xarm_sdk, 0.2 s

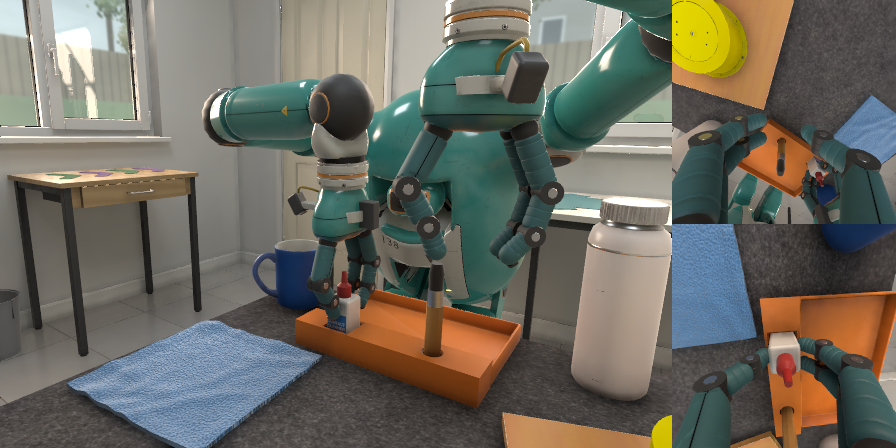R 515 65 66, -8 -2 -100, -100 6 7, 27, tips 0 -22 145, 12 22 147, -12 22 146. L 620 243 190, 0 1 -100, 52 -86 -1, 37, tips 0 28 145, 12 -27 146, -12 -27 146. Base. Camera 966 331 273, -83 -51 -20, -53 85 1
right.set_servo_cartesian([514.8, 65.4, 66.4, 175.7, -1.1, -93.3])
right.set_gripper_position(182)
right.move_thumb(0.0, -21.9, 145.3)
right.move_index(11.5, 22.0, 146.8)
right.move_middle(-11.5, 22.3, 146.2)
left.set_servo_cartesian([619.6, 243.0, 189.6, -179.6, -0.3, 31.0])
left.set_gripper_position(252)
left.move_thumb(0.0, 27.6, 145.4)
left.move_index(11.5, -26.9, 146.5)
left.move_middle(-11.5, -26.9, 146.5)
base.move(0.0, 0.0, 0.0)

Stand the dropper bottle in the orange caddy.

right.set_servo_cartesian([514.8, 65.4, 61.4, 175.7, -1.2, -93.3])
right.set_gripper_position(82)
right.move_thumb(0.0, -8.5, 140.8)
right.move_index(11.5, 11.4, 144.0)
right.move_middle(-11.5, 12.8, 143.5)
left.set_gripper_position(255)
left.move_thumb(0.0, 27.9, 145.4)
left.move_index(11.5, -27.2, 146.5)
left.move_middle(-11.5, -27.2, 146.5)
